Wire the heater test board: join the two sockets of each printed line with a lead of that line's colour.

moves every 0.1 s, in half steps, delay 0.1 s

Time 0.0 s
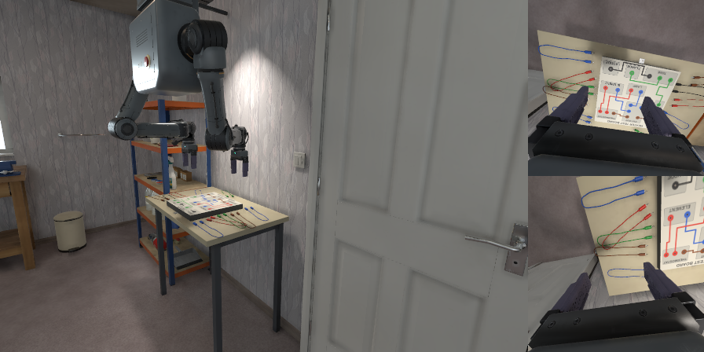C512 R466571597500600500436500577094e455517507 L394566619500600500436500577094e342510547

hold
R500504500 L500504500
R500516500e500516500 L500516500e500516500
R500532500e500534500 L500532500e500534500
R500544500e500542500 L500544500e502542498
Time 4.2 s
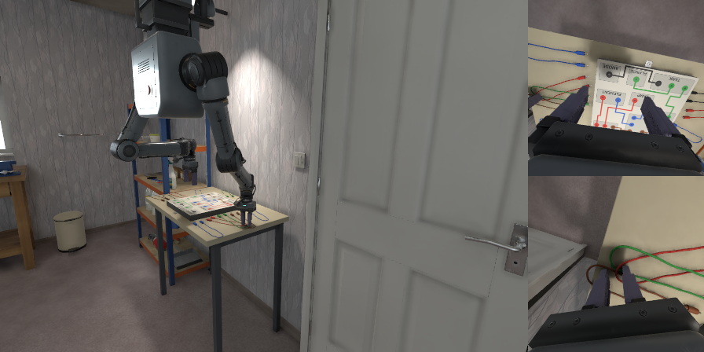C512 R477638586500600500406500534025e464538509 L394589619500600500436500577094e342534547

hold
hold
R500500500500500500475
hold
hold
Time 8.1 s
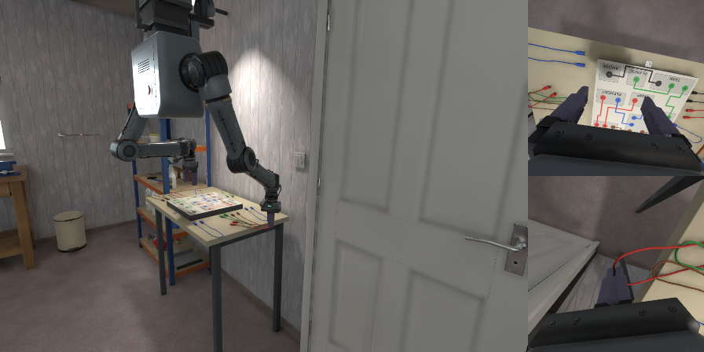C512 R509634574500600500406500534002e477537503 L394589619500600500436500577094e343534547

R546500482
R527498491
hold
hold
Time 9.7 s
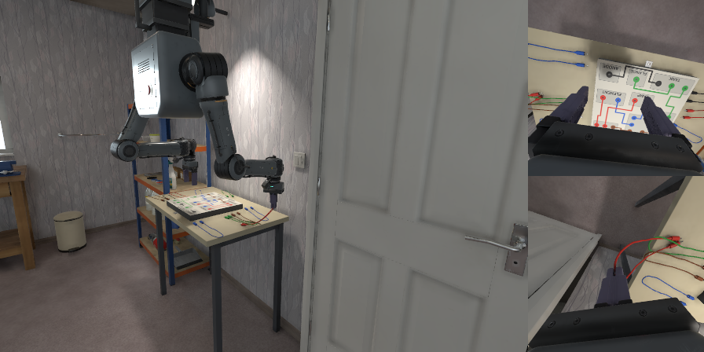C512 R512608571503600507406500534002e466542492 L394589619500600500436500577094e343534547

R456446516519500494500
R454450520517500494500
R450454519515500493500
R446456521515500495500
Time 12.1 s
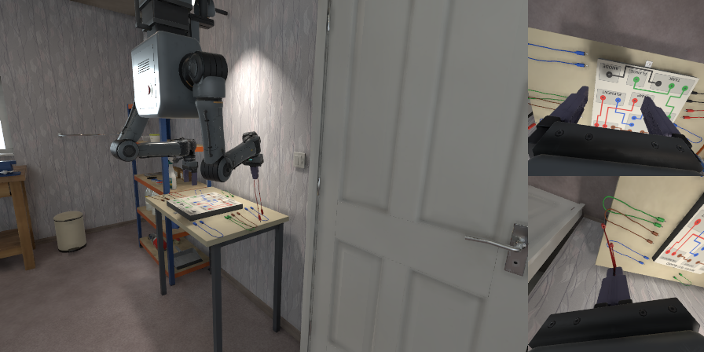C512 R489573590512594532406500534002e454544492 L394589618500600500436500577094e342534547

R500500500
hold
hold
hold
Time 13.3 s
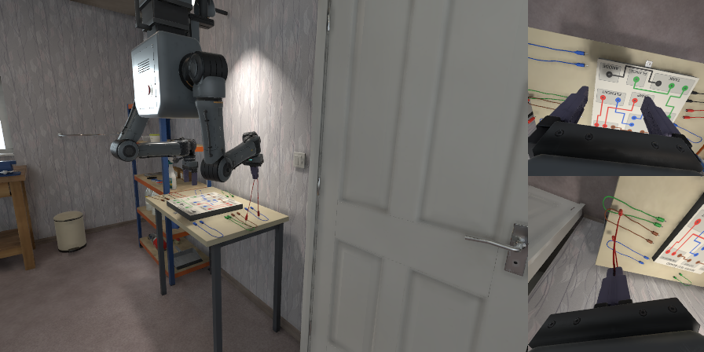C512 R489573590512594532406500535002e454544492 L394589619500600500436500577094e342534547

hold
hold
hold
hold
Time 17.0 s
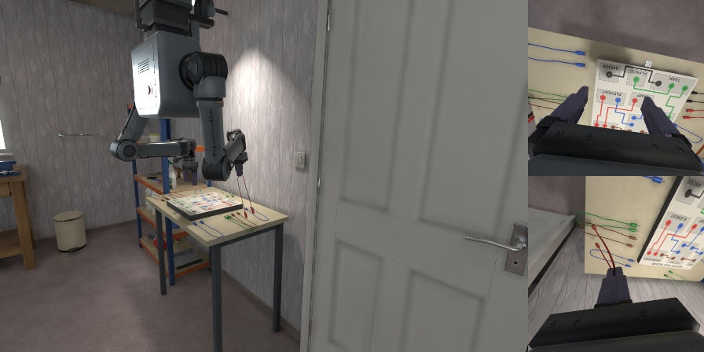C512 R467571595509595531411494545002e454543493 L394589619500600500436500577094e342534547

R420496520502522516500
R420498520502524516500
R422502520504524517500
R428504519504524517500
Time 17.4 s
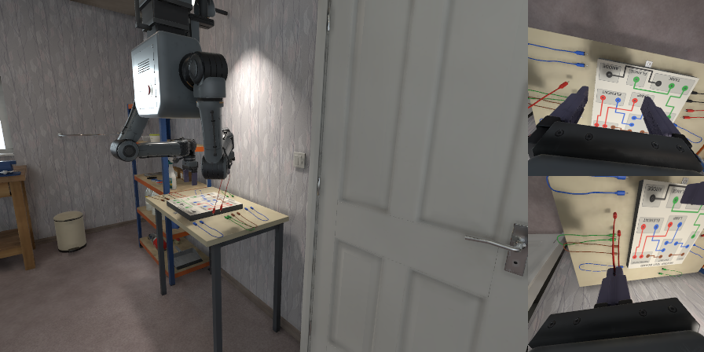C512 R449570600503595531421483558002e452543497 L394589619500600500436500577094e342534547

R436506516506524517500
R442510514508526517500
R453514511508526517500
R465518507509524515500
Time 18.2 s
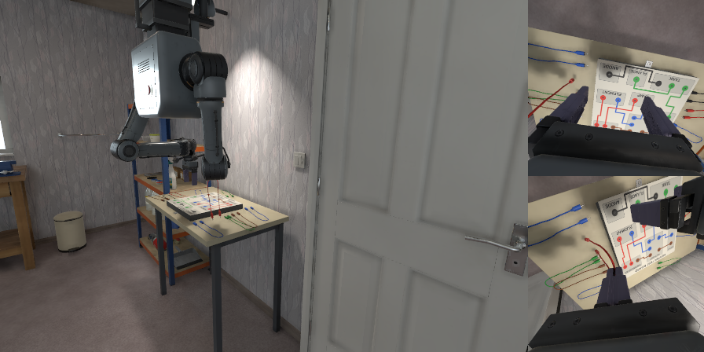C512 R430578604494591540450463578002e452543495 L394589619500600500436500577094e342534547

R521530474496500500500
R525530470494498497500
R530536465490498497500
R534540459486498499500
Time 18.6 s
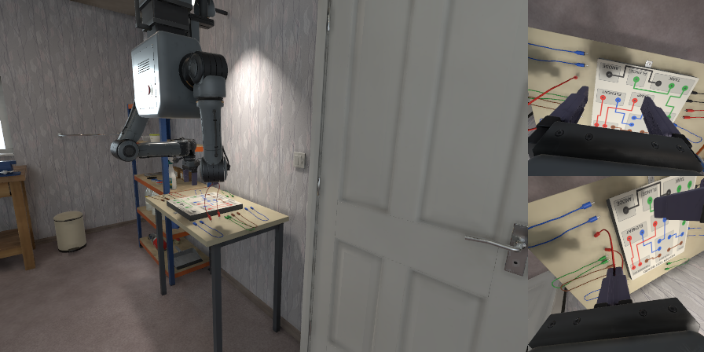C512 R435585598495593538449465579002e452544489 L394589619500600500436500577094e342534547

R539546454484498498500
R541554452482498496500
R543560450482498496500
R541560452482498496500
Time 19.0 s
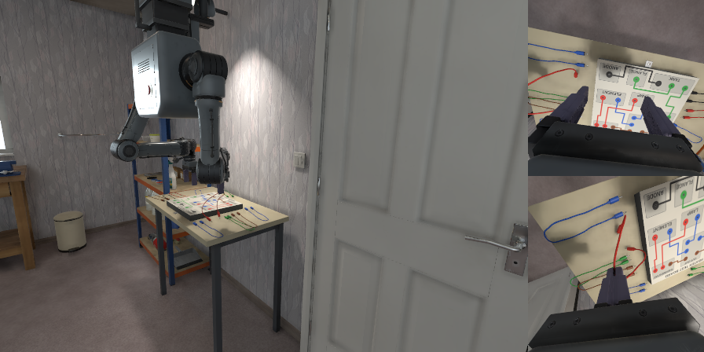C512 R443596588496597525447476582002e451544484 L394589619500600500436500577094e343534547

R539562454482498496500
R539562456484500496500e515500491
R537562455484500498500e517500494
R534564457484500498500e514500497
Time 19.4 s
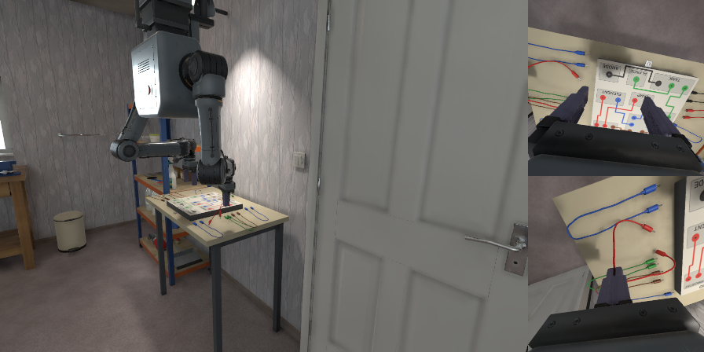C512 R451608579498599514446487583002e452544481 L394589619500600500436500577094e342534547

R532564461486500499500
R530562465488500497500
R527558471490500497500
R520554476494500499500
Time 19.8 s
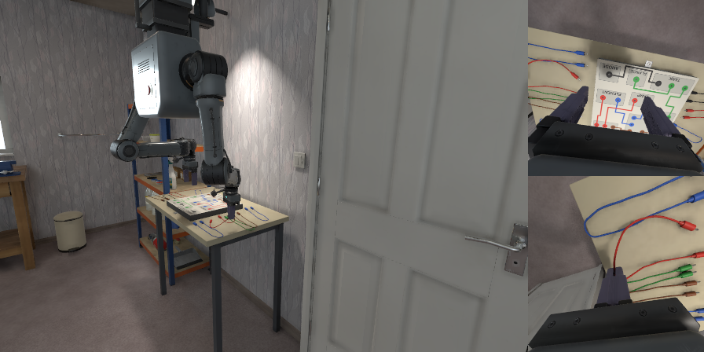C512 R458623570500600503446497584002e456544481 L394589619500600500436500577094e342534547

R514548481
R512542485498500500500
R509536491
R504528496
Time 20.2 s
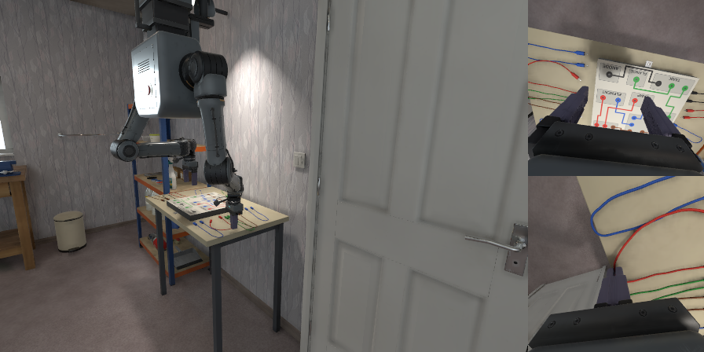C512 R463635565500600500446500584002e458544482 L394589619500600500436500577094e342534547

R502514496
R500504498
hold
hold
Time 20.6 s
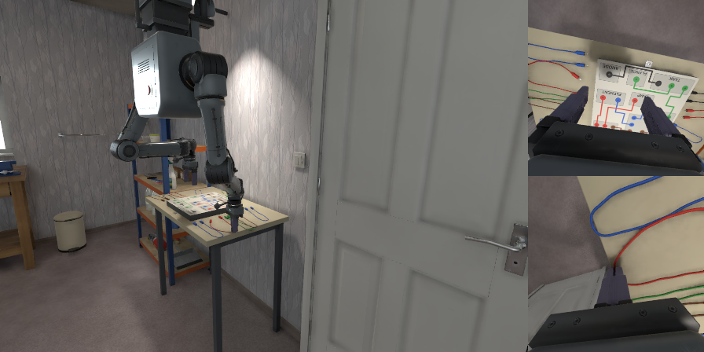C512 R463638564500600500446500584002e459544483 L394589619500600500436500577094e342534547

hold
hold
R500500500500500500523
hold
hold
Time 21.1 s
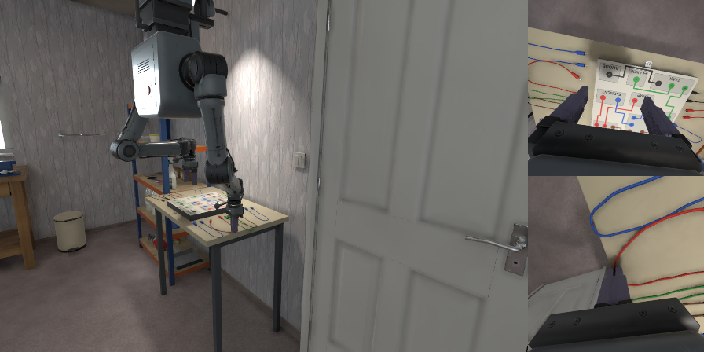C512 R463638564500600500446500584002e459544483 L394589619500600500436500577094e342534547

hold
hold
hold
R500480500
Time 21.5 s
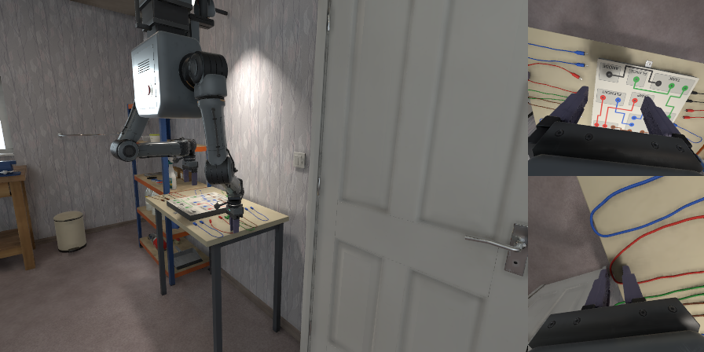C512 R463638564500600500446500584025e459544483 L394589619500600500436500577094e342534547

R500446500
R498420498
R494406495
R485402490
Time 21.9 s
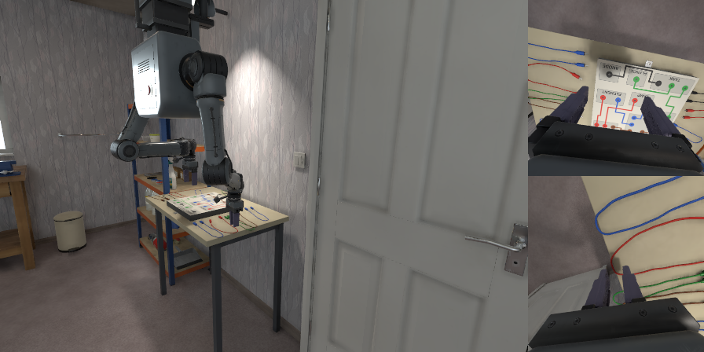C512 R463627564500600500446500584025e456544479 L394589619500600500436500577094e343534547

R472404481
R465414472
R465424472
R474448481
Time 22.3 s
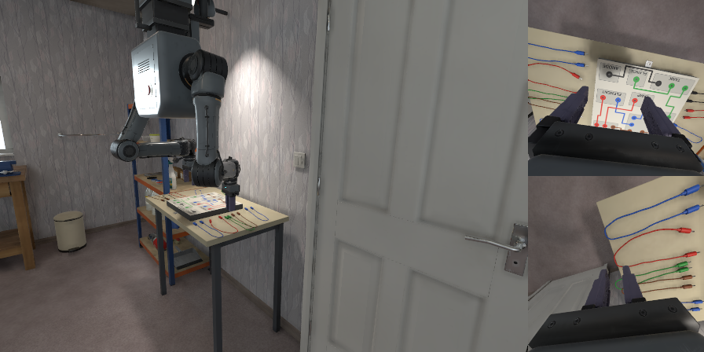C512 R457606560500600500446500584025e450544471 L394589619500600500436500577094e343534547

R489478493
hold
hold
hold
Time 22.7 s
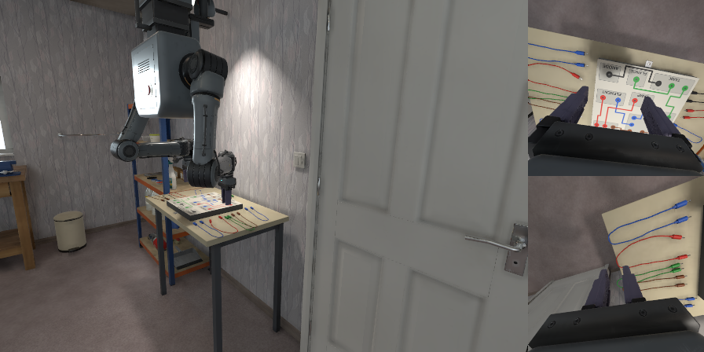C512 R454599558500600500446500584025e448544468 L394589619500600500436500577094e342534547

R500494500 L500496500
R500482500e496482502 L500482500e500482500
R498468500e496464502 L500466500e500464498
R500460500e500456500 L500460500e502458498
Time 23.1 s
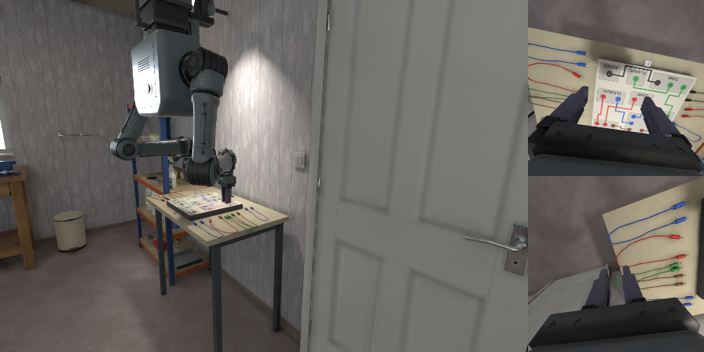C512 R454597558500600500446500584025e447542468 L394587619500600500436500577094e342533547

R502464500e502460500 L500464500e502460498
R500474500e502472500 L500476500e502472500
L500490500e500490500
hold
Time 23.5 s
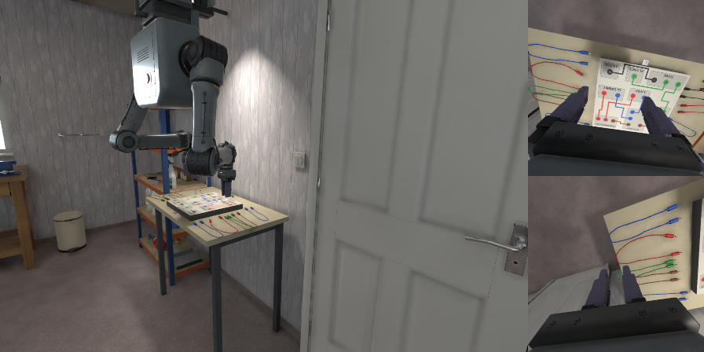C512 R454589558500600500446500584025e447534468 L394579619500600500436500577094e343524547

hold
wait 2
B501499499
B508497497
B519493493
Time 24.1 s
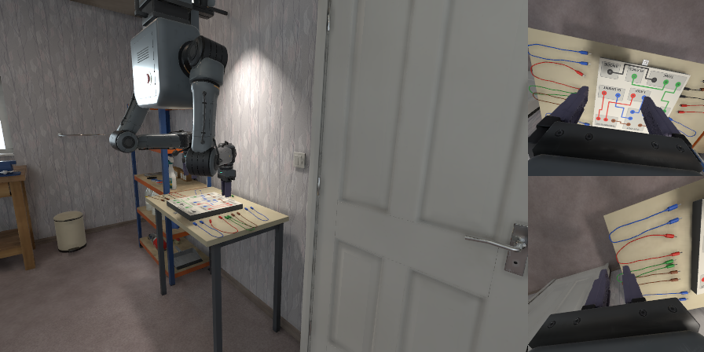C512 R454589558500600500446500584025e447534468 L395579619500600500436500577094e343524547

B531489489
B541485485
B549481482
B554479480
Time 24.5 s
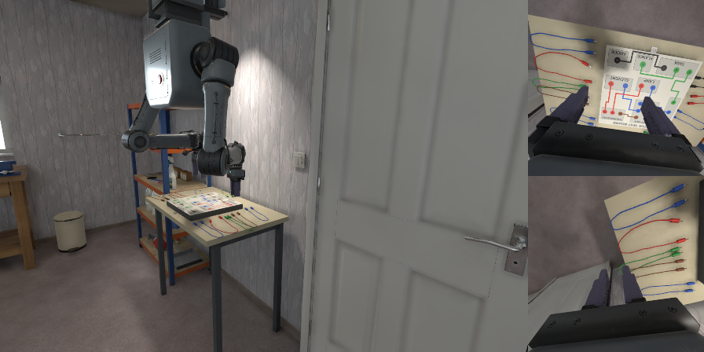C512 R468589560500600500449500586025e458534471 L410579623500600500438500579094e356524553

B557478479
B557478479
B555479480
B551481482
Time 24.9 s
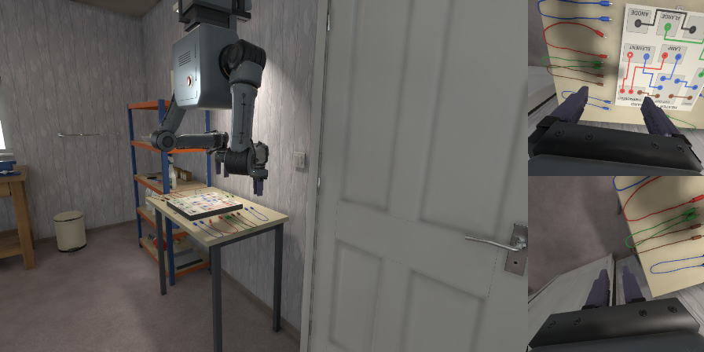C512 R496589565500600500454500589025e480534476 L443579631500600500443500582094e384524565

B544483484
R498500500 B534487487
B524491491
B512495495
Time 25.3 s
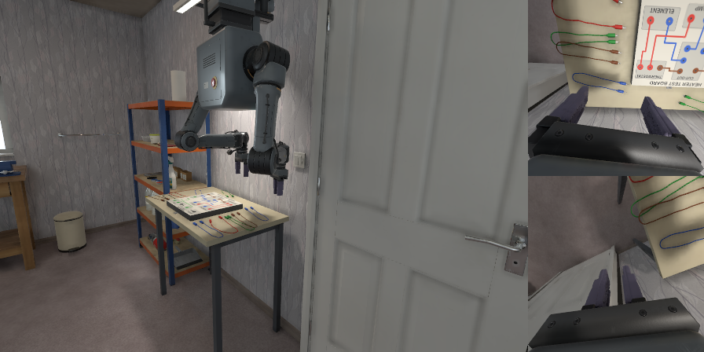C512 R519589567500600500459500591025e498534479 L469579636500600500448500585094e406524573

hold
hold
hold
hold
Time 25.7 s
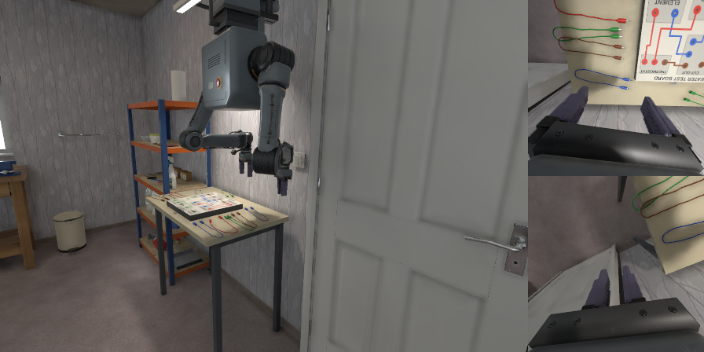C512 R522589566500600500460500592025e501534479 L472579636500600500449500586094e410524574

hold
hold
L500502498498516506460
L500506496495530510460
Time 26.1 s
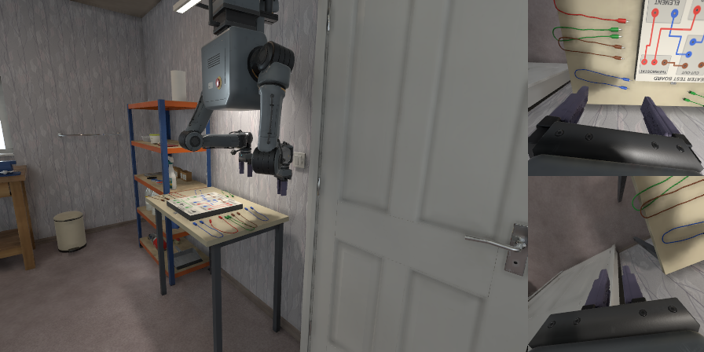C512 R522589567500600500460500592025e501534479 L472579636500600500448500586094e410524573

L498510494493538514460
L497514490495544516500
L497518488497546516460
L497522484497546516460
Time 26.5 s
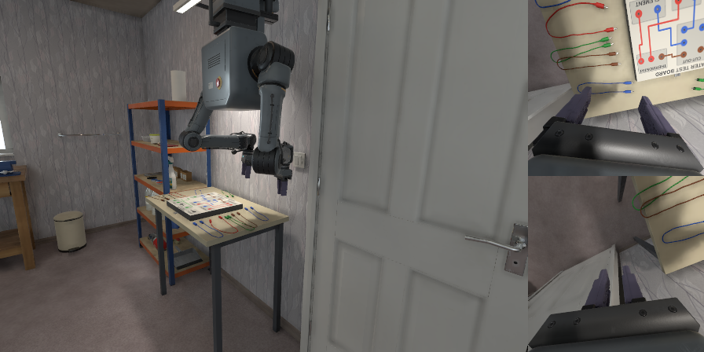C512 R522589567500600500460500592025e501534479 L472581635491600497470500596084e406525583

L497526480497546516463
L497528478499546518500
L497534474501546518500
L494538472503546516500
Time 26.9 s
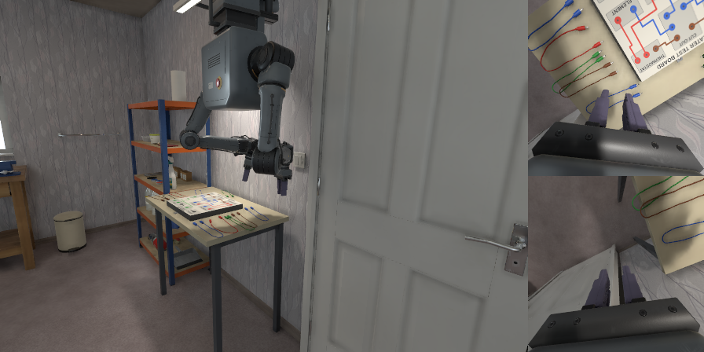C512 R522589567500600500460500592025e501534479 L472586631477597501506500600027e402524595

L494544468505546516500
L494546464507544516500
L494546464507544514500
L494546466507546514500
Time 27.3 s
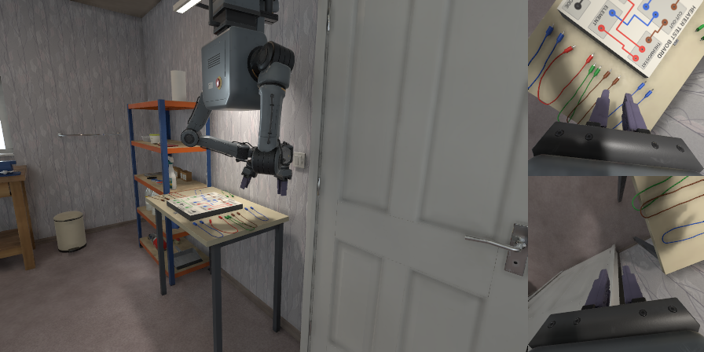C512 R522589567500600500460500592025e501534479 L470597623466592518545499589026e401522613

L494544468509546514500
L494540470511546513500
L495536474511544511500
L495534476513544509500
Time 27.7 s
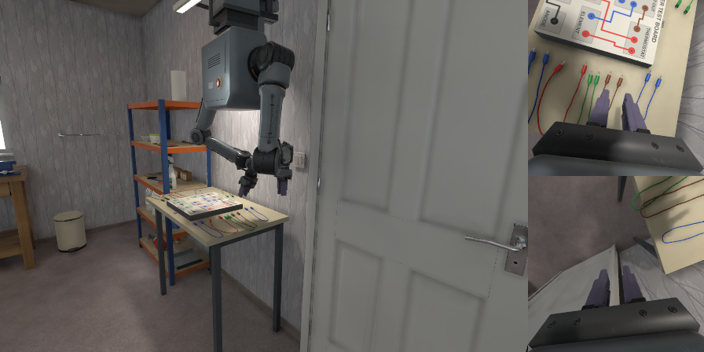C512 R522589567500600500460500592025e501534479 L469605617466587535571500571026e412521629

L495532480513546509500
L495532488513544509500
L496534496510534505500
L496534500508522504500
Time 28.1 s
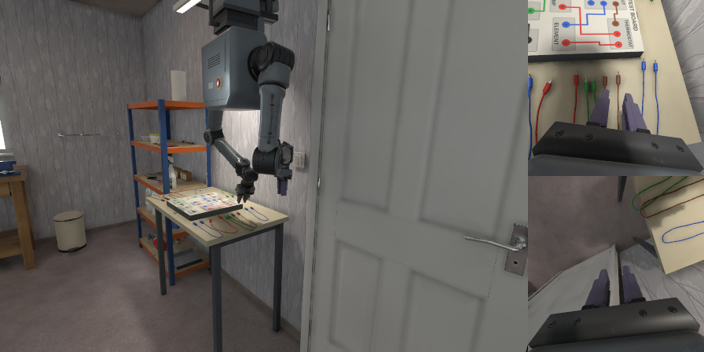C512 R522589567500600500460500592025e501534479 L468614613477579557593500538026e428522637

L496528504504512502500
L496520504
hold
L500502500
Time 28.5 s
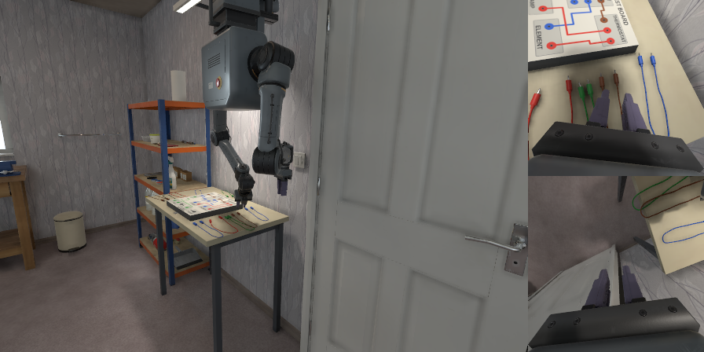C512 R522589567500600500460500592025e501534479 L467620614483576562596500527026e435523638

hold
hold
hold
L490516533502492500500
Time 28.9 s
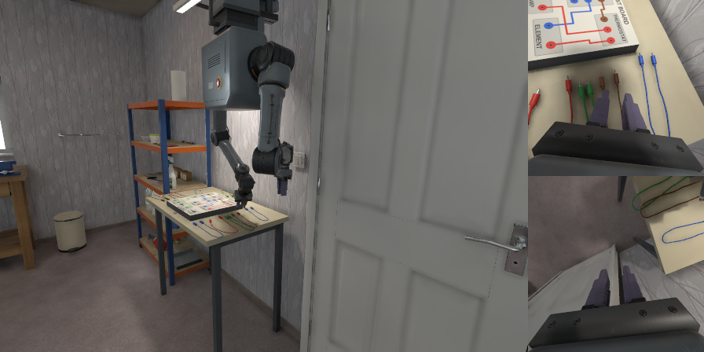C512 R522589567500600500460500592025e501534479 L467620614482577562596500528026e435523638

L484532563504484502500
L482542569508472504500
L485546553512462505500
L490546529508470504500
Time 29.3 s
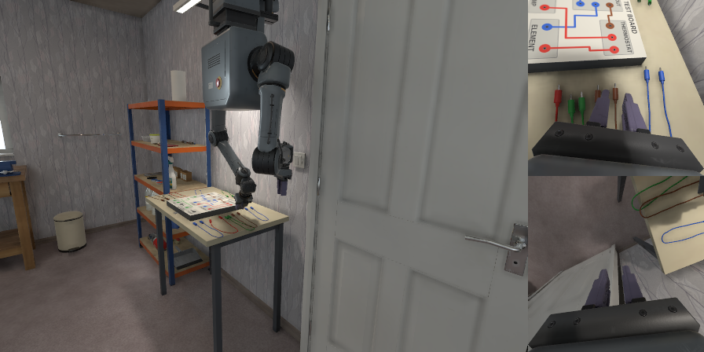C512 R522589567500600500460500592025e501534479 L464628626470573562590500543026e433524637

L495540512504484502500
L498530506
L502522502500498500500
hold
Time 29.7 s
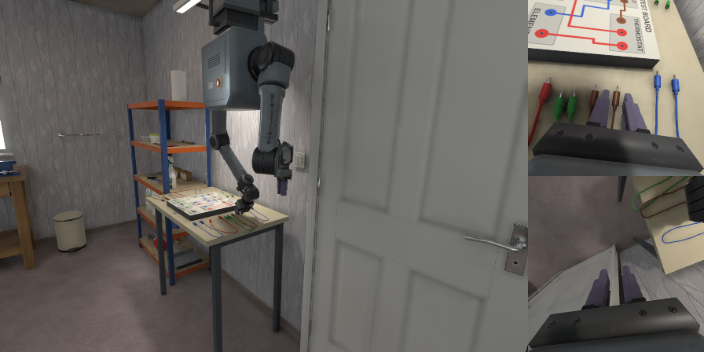C512 R522589567500600500460500592025e501534479 L463636629462570560585500553026e435528629

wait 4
L500502500500500500474
L500500500
hold
hold
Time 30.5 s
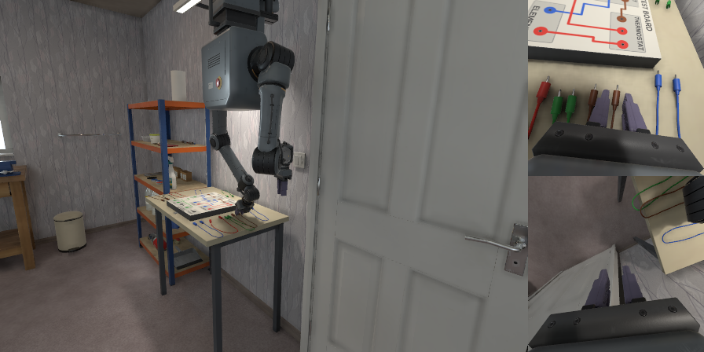C512 R522589567500600500460500592025e501534479 L463636629462570560584500554026e436528628

hold
hold
hold
L500494500
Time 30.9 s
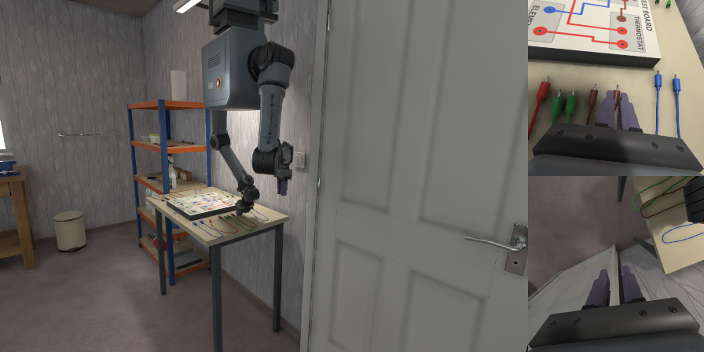C512 R522589567500600500460500592025e501534479 L463636629462570560584500554012e436528628

L497472510
L491448523498500498500
L483438545486500493500
L477438559475498485500
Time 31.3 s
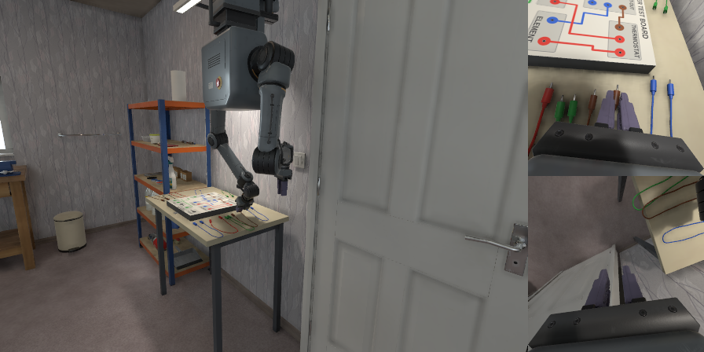C512 R522589566500600500460500592025e501534479 L462630631462571559584500554012e431525633

L478446565473494482500
L482460563475490481500
L484468563475486479500e419462487
L480472565475482477500e439468487
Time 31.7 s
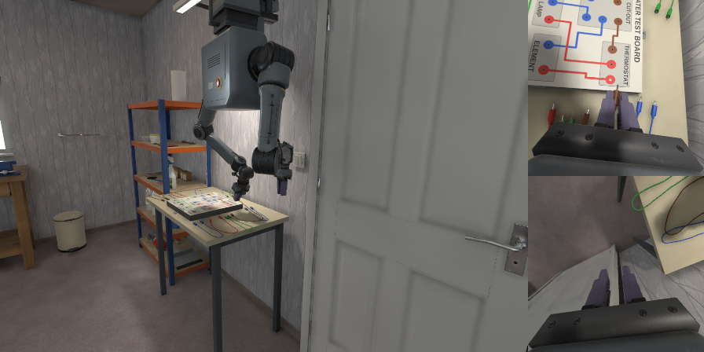C512 R522589567500600500460500592025e501534479 L458620643469584545583500556012e408513640

L478472565473476478500e453474491
L475476560473472476500e461476492
L471480556472470474500
L471484548474468471500
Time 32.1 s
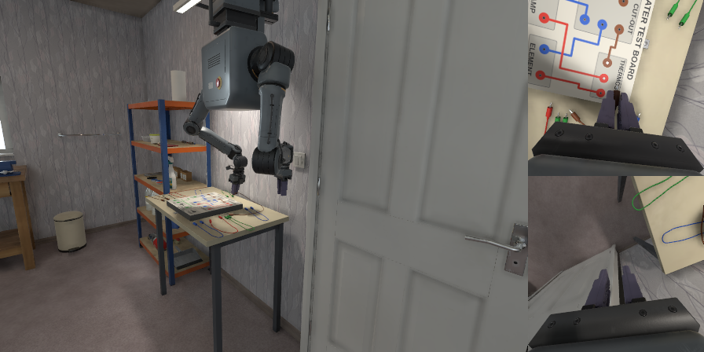C512 R522589567500600500460500592025e501534479 L452613658482596519571500571012e396507637

L472486542476466467500
L472490534478466467500
L470492530480468467500
L469496526484466465500
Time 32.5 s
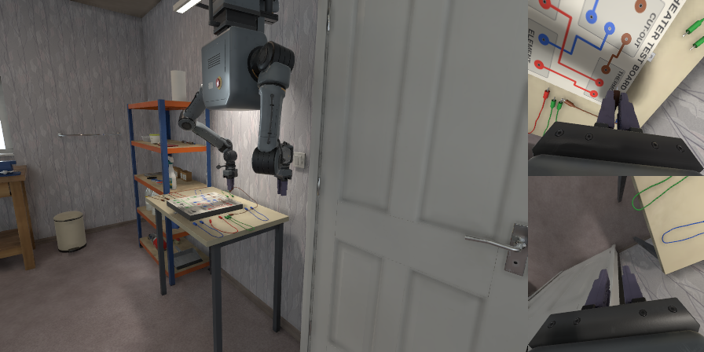C512 R522589567500600500460500592025e501534479 L445610668503600498551500586012e389500637

L469498524486464465500
L469498520488464465500
L469498520492464464500
L469500518496464464500
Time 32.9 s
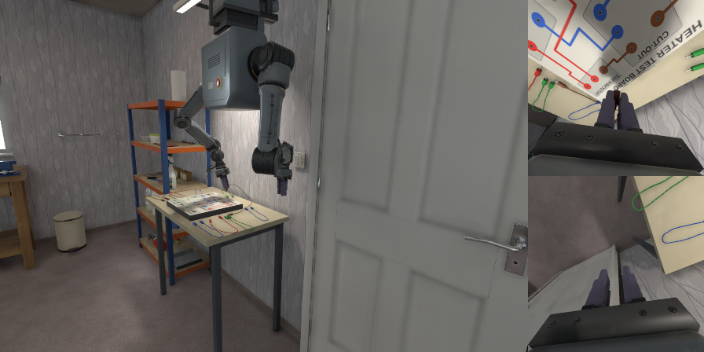C512 R522589567500600500460500592025e501534479 L439609673528596491529500596012e383498631

L469502516498462464500
L469504516498462466500
L471506514502460468500
L473506514504458472500
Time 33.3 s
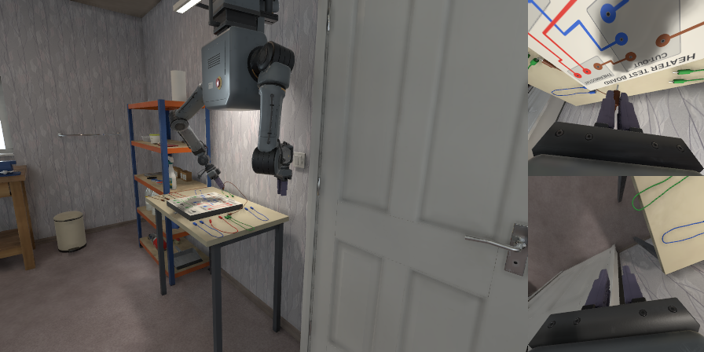C512 R522589567500600500460500592025e501534479 L431609677557582502497500600012e381501621

L475508509505456476500
L482510509505454486500
L488516507502456496500
L494530504500472498500
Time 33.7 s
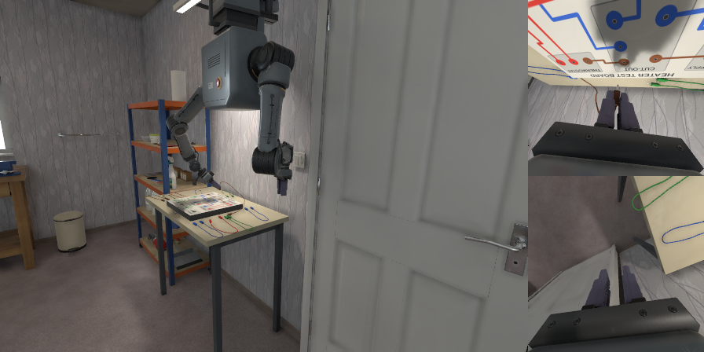C512 R522589567500600500460500592025e501534479 L426611680566571526463500593012e383508608

L498540502502490500500
L500534502
L500524500
L500512500
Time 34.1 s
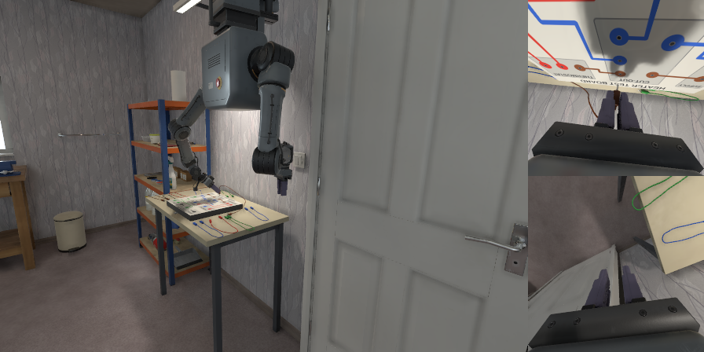C512 R522589567500600500460500592025e501534479 L425618680562570535452500588012e387513605

L498504500
hold
L500500500
hold
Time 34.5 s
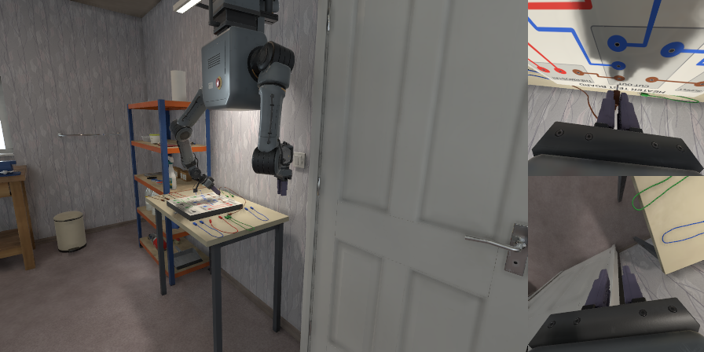C512 R522589567500600500460500592025e501534479 L425620680562570534452500588012e388513607

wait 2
L500508502
L498516502
L500518502
L500514500
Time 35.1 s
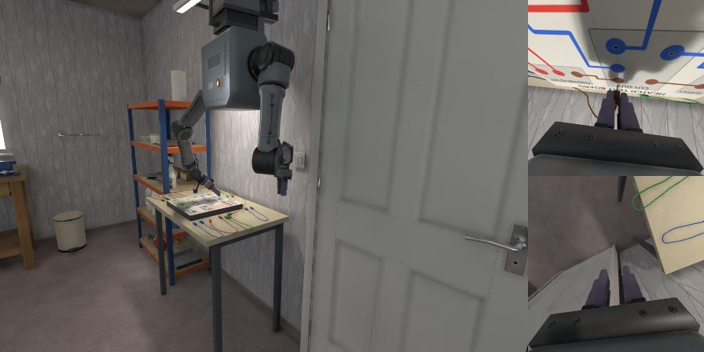C512 R522589567500600500460500592025e501534479 L425622680562570534452500588012e389514608

L500512500
L500512500
L500508500
hold
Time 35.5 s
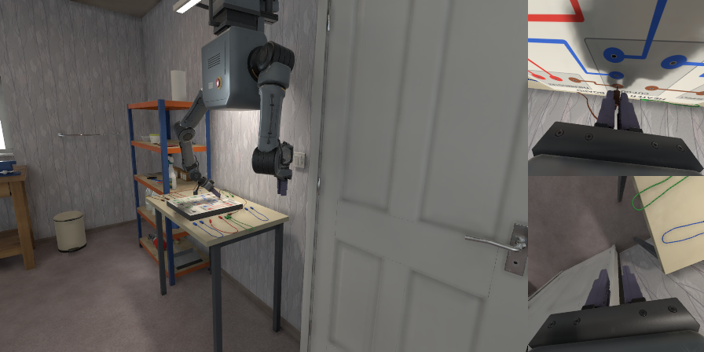C512 R522589567500600500460500592025e501534479 L425624681562570534452500588012e391515611

hold
hold
hold
hold
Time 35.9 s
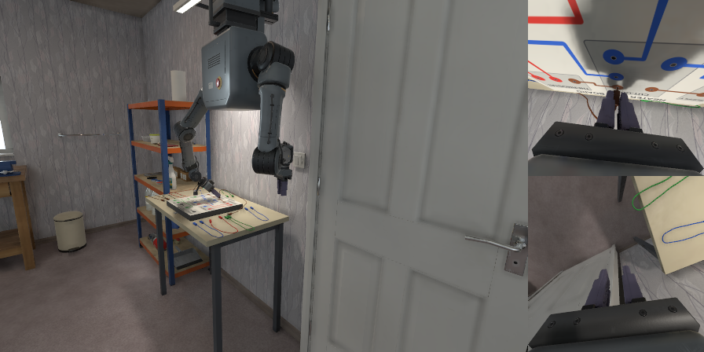C512 R522589567500600500460500592025e501534479 L425625680562570534452500588012e391515611

hold
hold
L500508498498498502500
L500514496496498504500
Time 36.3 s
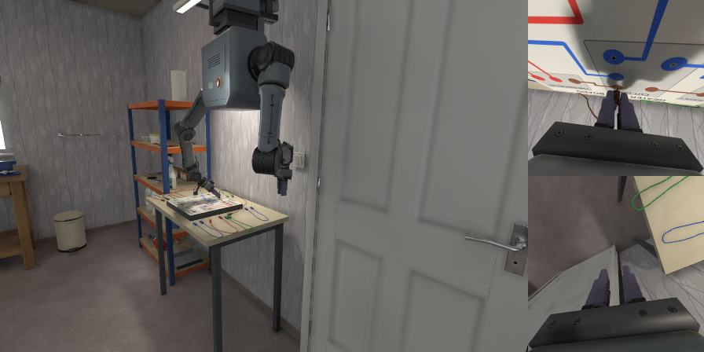C512 R522589567500600500460500592025e501534479 L425625680562570534452500588012e391515611

L500518494
L498520492
L498516492
hold
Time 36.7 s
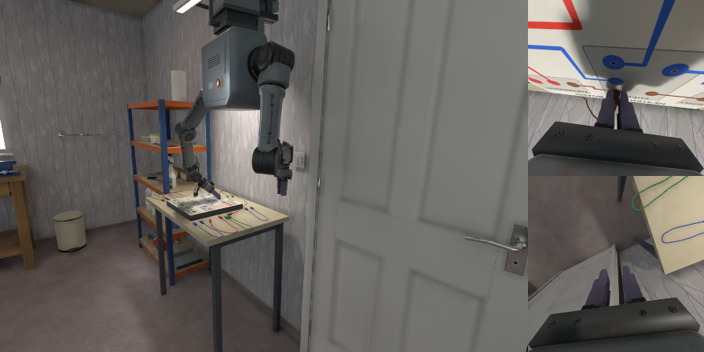C512 R522589567500600500460500592025e501534479 L425627681562571535451500587012e393516612

hold
L498516492
hold
L497518490
hold
